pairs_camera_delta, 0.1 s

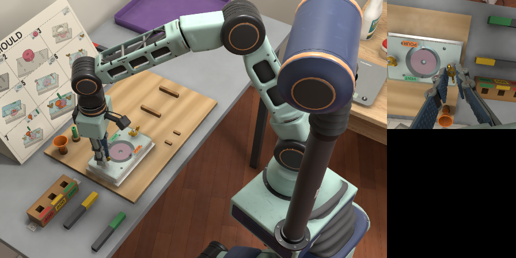R -237 69 1304, -1 66 75, -17 74 -65, 17. Base. Camera 1124, 1 -66 -75

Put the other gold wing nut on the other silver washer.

position x=+0 y=+3 z=+4 grip=-10 | base forward=+0 left=+0 turn_left=+0.0
